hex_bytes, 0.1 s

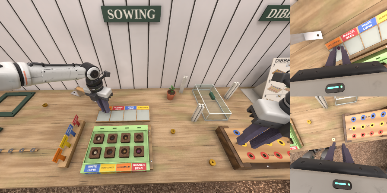R 330 365 149, 0 100 0, 96 0 -27, 27. L -227 524 400, 0 100 -1, 95 0 -32, 19. Base. Head 0 46. Camera 560, 0 72 69, 100 0 0

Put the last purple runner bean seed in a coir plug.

800800800800800800C987FF7FF820800800800E30800800800800800
